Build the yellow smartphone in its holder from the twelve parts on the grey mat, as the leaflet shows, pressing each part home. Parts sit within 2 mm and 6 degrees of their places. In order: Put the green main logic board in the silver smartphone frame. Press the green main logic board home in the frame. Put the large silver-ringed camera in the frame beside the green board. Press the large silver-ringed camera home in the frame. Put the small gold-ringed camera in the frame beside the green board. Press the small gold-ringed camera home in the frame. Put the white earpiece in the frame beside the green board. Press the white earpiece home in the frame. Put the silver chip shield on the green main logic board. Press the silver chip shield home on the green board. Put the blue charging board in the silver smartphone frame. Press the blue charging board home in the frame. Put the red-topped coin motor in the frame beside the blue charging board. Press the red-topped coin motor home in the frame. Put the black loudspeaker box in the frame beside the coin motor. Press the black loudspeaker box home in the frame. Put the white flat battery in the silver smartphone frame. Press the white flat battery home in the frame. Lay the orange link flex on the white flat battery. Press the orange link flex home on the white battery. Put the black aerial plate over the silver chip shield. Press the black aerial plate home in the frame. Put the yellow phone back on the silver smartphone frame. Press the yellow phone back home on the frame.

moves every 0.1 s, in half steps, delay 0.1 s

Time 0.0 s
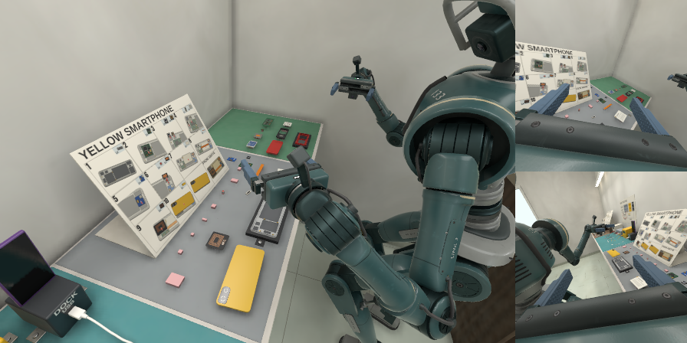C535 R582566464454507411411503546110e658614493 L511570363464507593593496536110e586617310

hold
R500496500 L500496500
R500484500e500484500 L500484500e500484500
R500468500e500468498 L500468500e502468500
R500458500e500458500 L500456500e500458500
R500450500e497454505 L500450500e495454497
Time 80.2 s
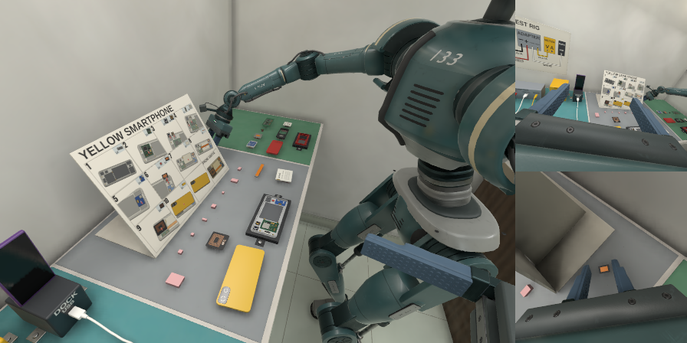C535 R456627458458586469442501581038e547549486 L518544274416507554554496584110e610591275

hold
R500500500
R500502500500500500496
R500514500
R500528500
R500530500502502502500
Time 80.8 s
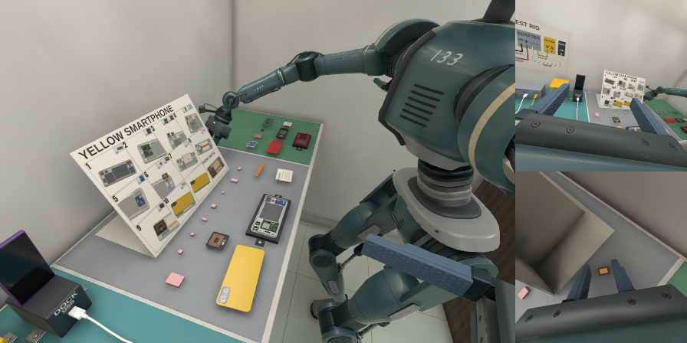C535 R456630458458585469442501581037e546551485 L518544274416507554554496584110e610591275

R500526500
R500518500
R500512500
R500506500
R500502500
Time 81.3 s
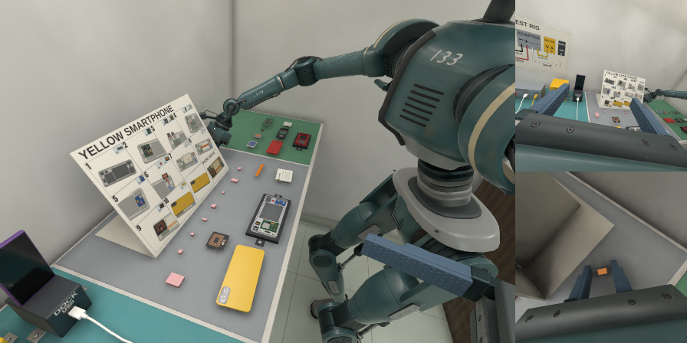C535 R456634458457585470443500582034e546553484 L518544274416507554554496584110e610591275

hold
R500500500500500500486
hold
hold
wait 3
R508482502
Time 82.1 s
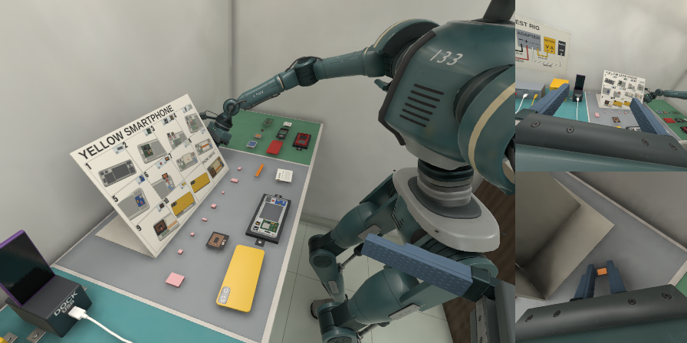C535 R456634458457585470443500582022e546553484 L518544274416507554554496584110e610591275

R522464502
R553462503500508500500
R582472498500518500500e555442562
R595486487500522500500e557458552
R592496472498526498500e557480540
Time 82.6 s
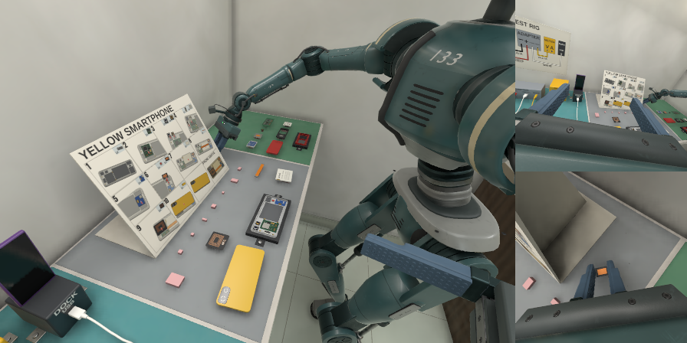C535 R469626458454585475450499587022e558542497 L518544274416507554554496584110e610591275

R586500456498530498500
R577500442498532500500
R567498430500532500500
R561500421500534500500
R550500414500534500500
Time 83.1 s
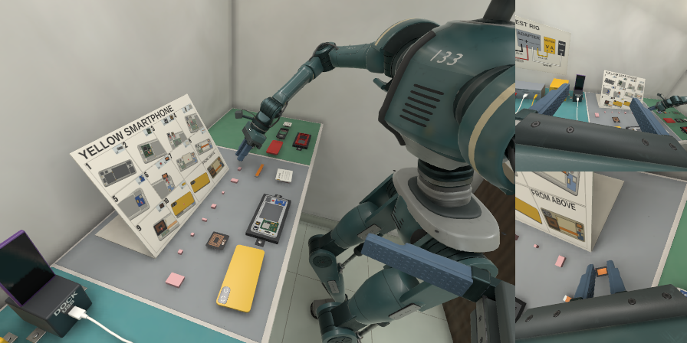C535 R492626443450586488476500597022e564546499 L519544274416507554554496584110e610591275

R545500411498534500500
R544500407498534500500e449550449
R541502408500532500500e444552435
R542502406500532500500e444558423
R543504409500532500500e449560412
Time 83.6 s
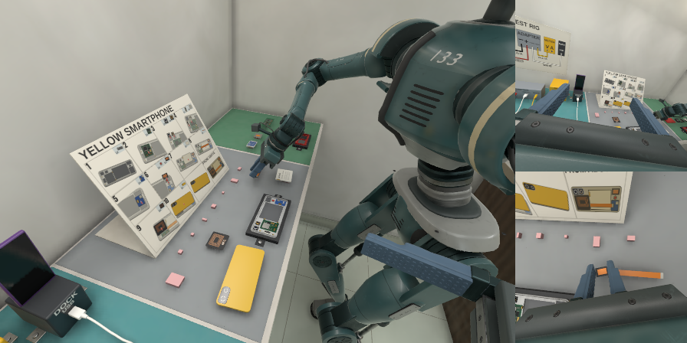C535 R504626418448585503508501600022e551561484 L518544274416507554554496584110e610591275

R542504417500528500500
R539504430500524500500e467542420
R531508449500514498500e472520439
R516514473e481502465
R506512489500502500500e491498486
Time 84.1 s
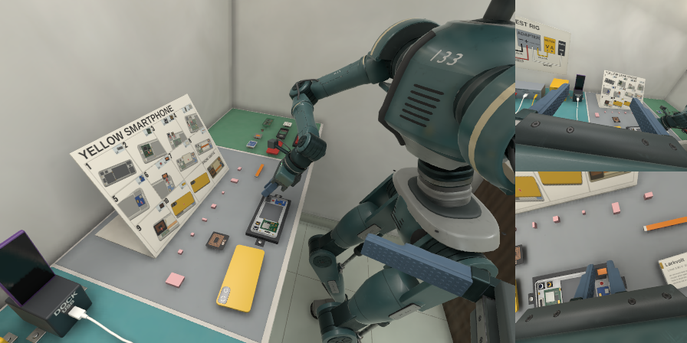C535 R514627399451586513529502596022e542569466 L518544274416507554554496584110e610591275

Re497500495
hold
hold
R498502502
R498504502
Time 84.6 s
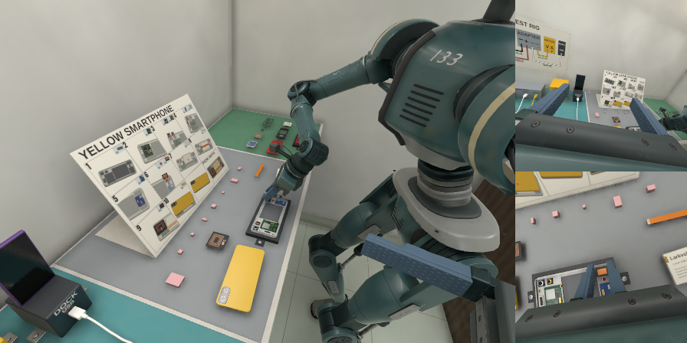C535 R514628399451586514529502596022e542569466 L518544274416507554554496584110e610591275

R498506502500498498500
R500506502
R500504500500500500500
R500502500500500500505
R500502500500500500500
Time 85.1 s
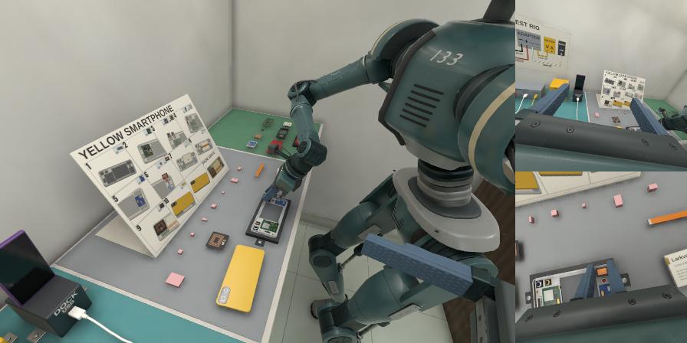C535 R514629399451586513529501596022e542570466 L518544274416507554554496584110e610591275

hold
hold
hold
hold
R500496500499500496500
R500494500496500491500
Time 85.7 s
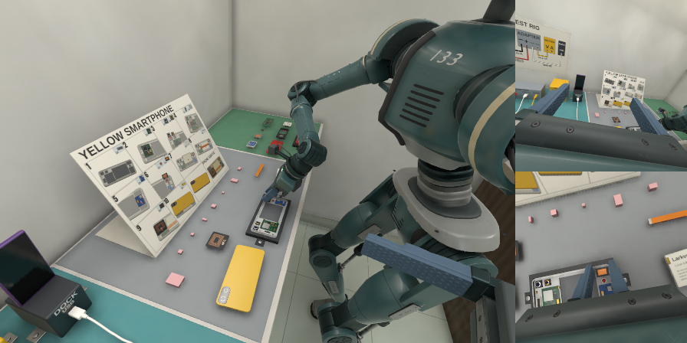C535 R514629399452587513529501596027e542569466 L518544274416507554554496584110e610591275

R498498500495500487500
R496502499495500485500
hold
R500502500
hold
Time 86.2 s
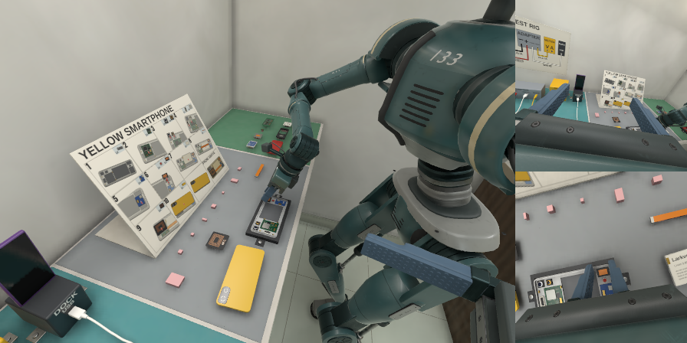C535 R514629399460591510528502596027e542568468 L518544274416507554554496584110e610591275

R500500500500500498473
R500500500
hold
hold
hold
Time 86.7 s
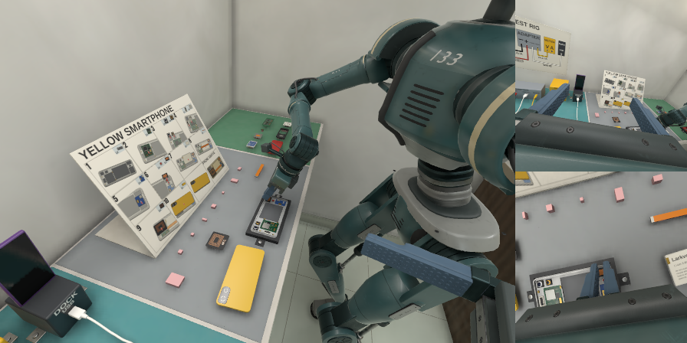C535 R514629399461591510528502596001e542568467 L518544274416507554554496584110e610591275

hold
R500502500
R500504502
R502508502
R502510502
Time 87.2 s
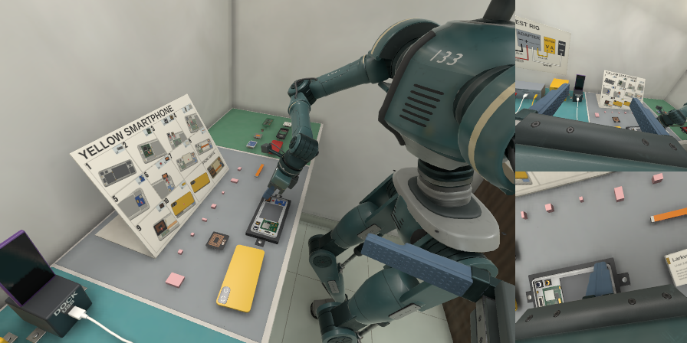C535 R514630399461591510528501596000e542568468 L518544274416507554554496584110e610591275

hold
R502506500500500500500
hold
hold
R504490509
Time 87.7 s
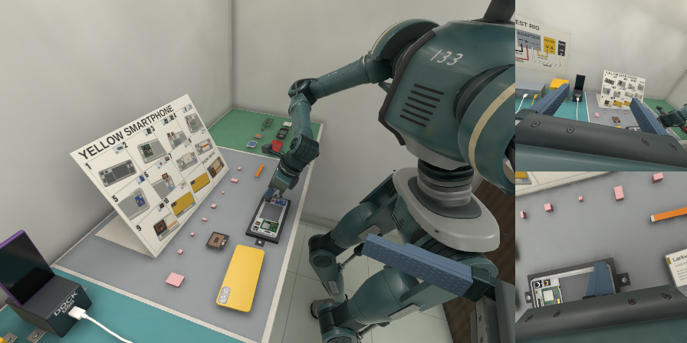C535 R514630399460591510528502596000e543569468 L519544274416507554554496584110e610591275

R510474522
R521468549498496498500
R536474575497492493540
R541484590498490491540
R540492592498490491540e565448589
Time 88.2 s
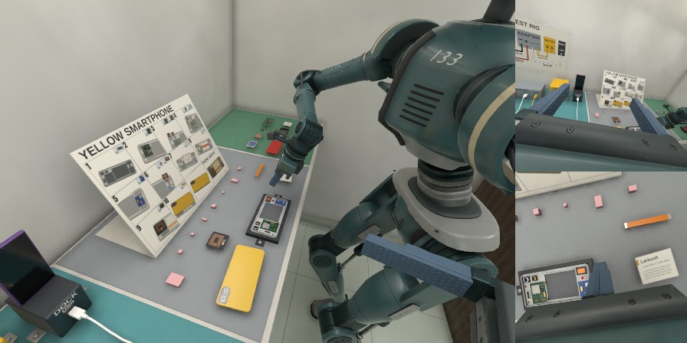C535 R521624415463593507524502597008e552561485 L518544274416507554554496584110e610591275

R538498585498492491540
R535502577500492492540
R529506559499494494540
R517504538500498498540
R508502520500500498538
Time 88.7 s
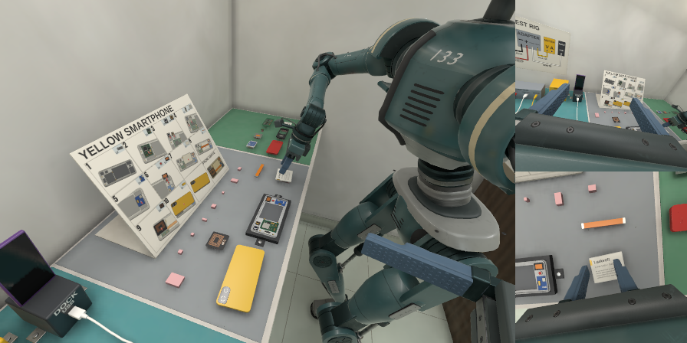C535 R529624433468595504517502598053e568551500 L518544274416507554554496584110e610591275

hold
hold
hold
R498514500
R498526498
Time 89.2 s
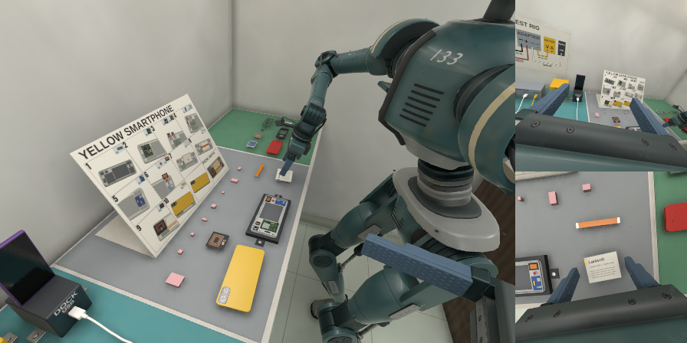C535 R529626434469595504518502598082e569551500 L518544274416507554554496584110e610591275

R500530498
R500526500
R500518500
R500510500
R500506500
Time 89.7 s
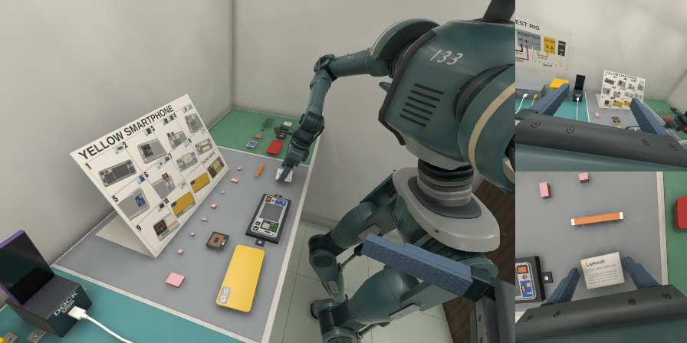C535 R529631433469595504518502598082e568554499 L518544274416507554554496584110e610591275

hold
hold
R500500500502500502486
hold
R502500500500500500500
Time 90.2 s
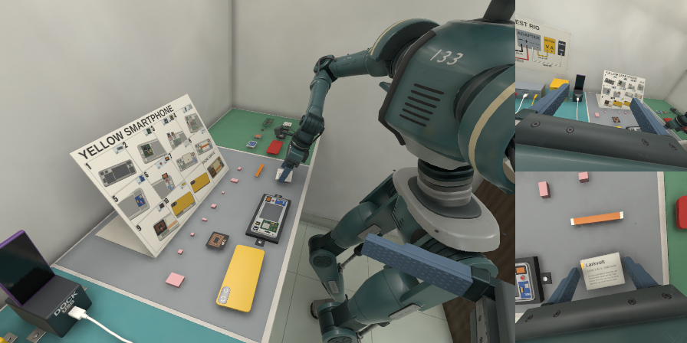C535 R529632433468595505518501598072e568554499 L518544274416507554554496584110e610591275

R500500500
hold
hold
R497484493
R495470483
R489472455500502500500e458508475
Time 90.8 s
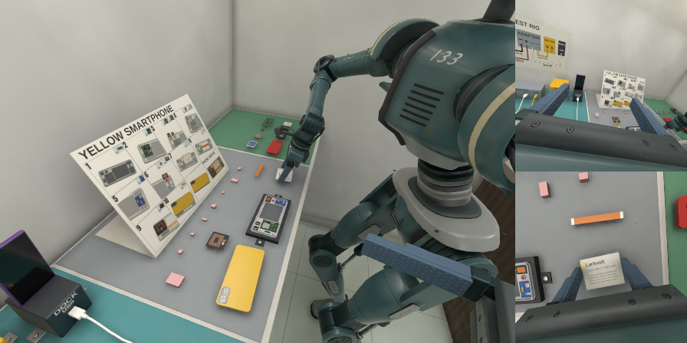C535 R529630432468595504518501598070e567554498 L518544274416507554554496584110e610591275

R480478430500506500500e434524452
R475486415500506500500e427534436
R475494411500506500500e430538424
R476498409500506500500e437536420
R476500409500506500500e442532415
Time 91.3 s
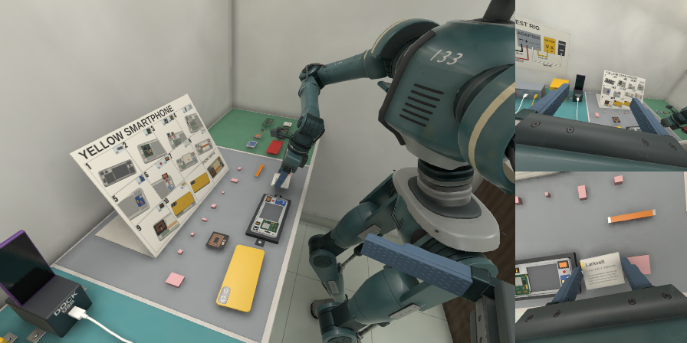C535 R523625412469595506523501597070e548562480 L518544274416507554554496584110e610591275

R476502409500506500500
R475502413500506500500
R479504424498506500500
R486508440
R490512461
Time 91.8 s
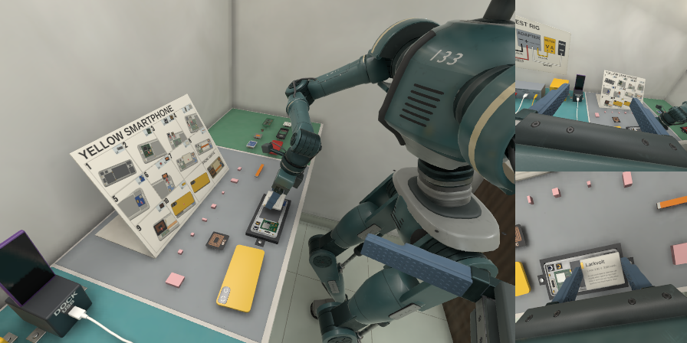C535 R517626389470595507528501596070e538569459 L518544274416507554554496584110e610591275

R493512482
R499508494
hold
hold
R500500500
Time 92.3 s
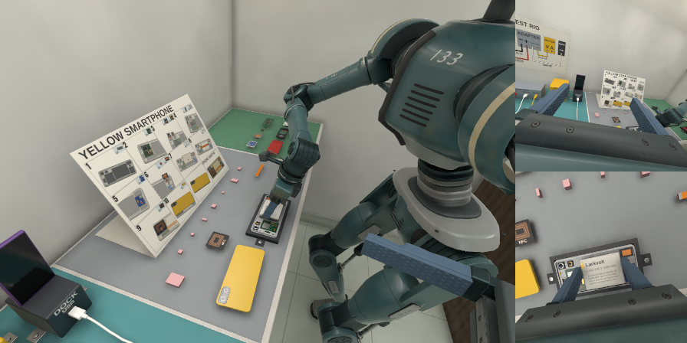C535 R516628385470595507528502596070e538570456 L518544274416507554554496584110e610591275

hold
R500504500502502502500
R500508500501502504500
R500510500
R500510502
R500506502
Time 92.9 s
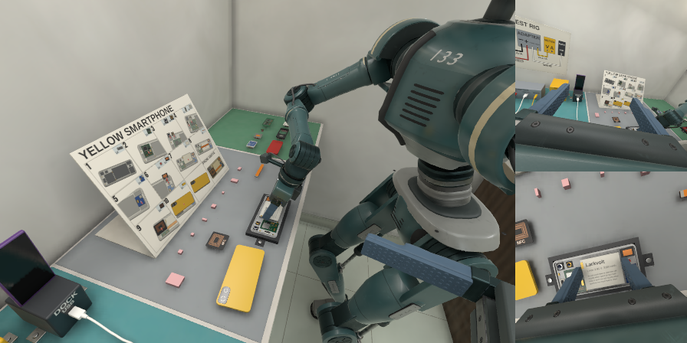C535 R516630385468594508529502596070e538571456 L518544274416507554554496584110e610591275

R500504500500500502505
hold
hold
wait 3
R500494500500500498500
R500490500
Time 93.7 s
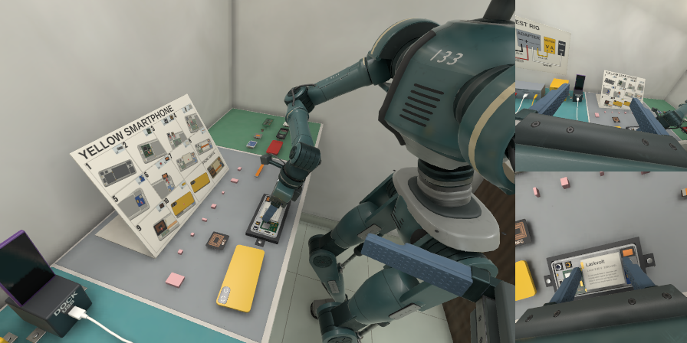C535 R516631385467594508529502596075e538571456 L518544274416507554554496584110e610591275

R498494500500500498500
R498500500501500496500
R498502500
hold
hold
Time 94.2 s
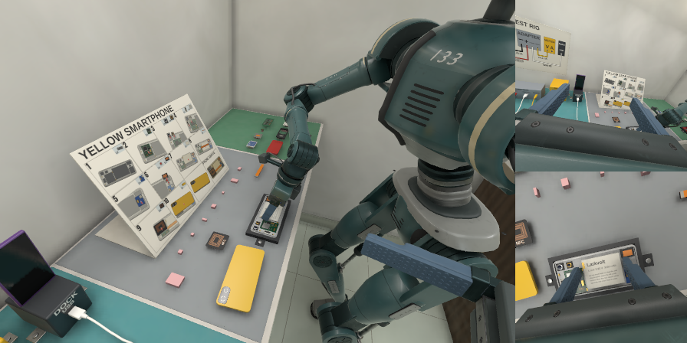C535 R516630385470595508529501596075e538571456 L518544274416507554554496584110e610591275

R500500502500500500468
hold
R500500500
hold
hold
hold
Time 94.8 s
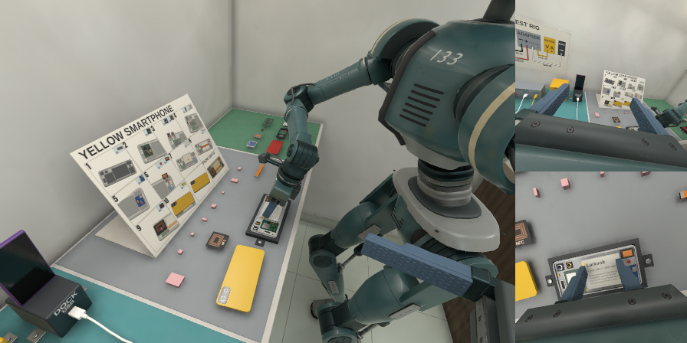C535 R516630385470595508529501596044e538571456 L518544274416507554554496584110e610591275

R500502500
R502508502
R504514503
R503518505
R503524505
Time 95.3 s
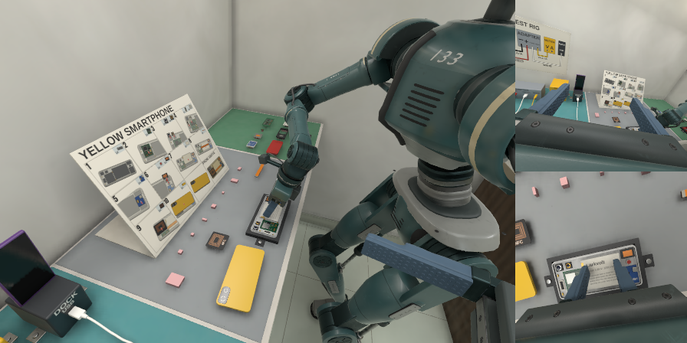C535 R516631385469595508529502596043e538571456 L519544274416507554554496584110e610591275

R503524505
R503522505
R501512504
R502504502
R502502502
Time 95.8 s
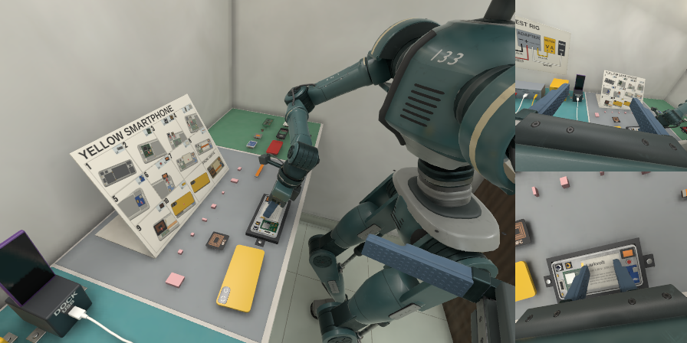C535 R516631385469595508529502596043e538571456 L518544274416507554554495584110e610591275

hold
hold
hold
R498488510
R498474522500498500500
R494472529500486500500
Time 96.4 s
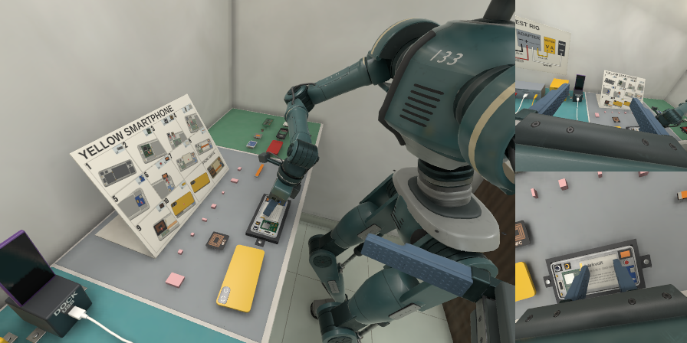C535 R516628388469595508528502596043e538570458 L518544274416507554554496584110e610591275

R493482535500474500494
R492488537500466500500e506464552
R493492535500466500500
R493494535500466500500
R493496535500466500500
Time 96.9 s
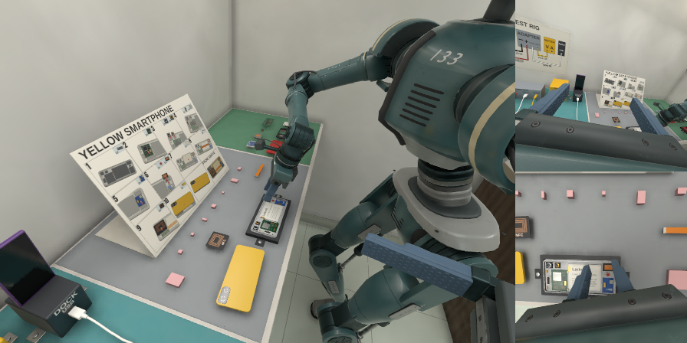C535 R514625397468595498499501600037e541561472 L518544274416507554554496584110e610591275

R495496536500466500500
R495496534500466500500
R493496535500466500500
R495498536500466500500
R495498536500466500500
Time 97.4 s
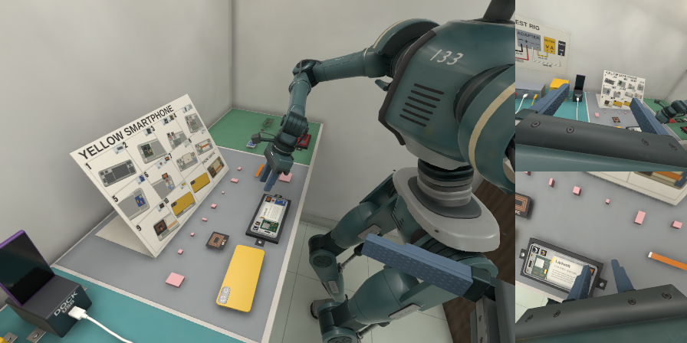C535 R512624407469594488466501594037e548554485 L518544274416507554554496584110e610591275

R495498534500466500500
R493498535500466500500e522470531
R494500538500466500500e523468529
R494500538500466500500
R497502536500466500500
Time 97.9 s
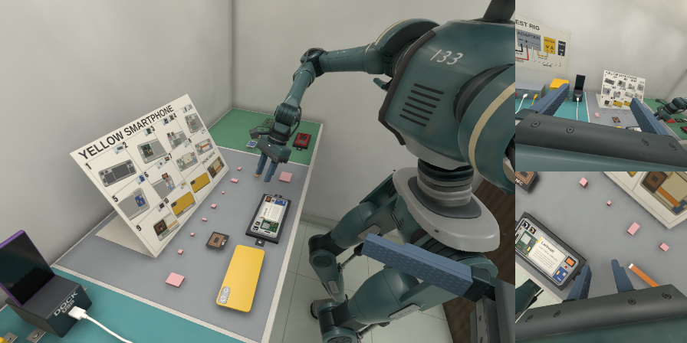C535 R511623417474594479438500578037e554546493 L518544274416507554554496584110e610591275

R495502536500466500500
R497502536500466500500
R497502536500466500500
R497502536500466500500
R495502536500464500500
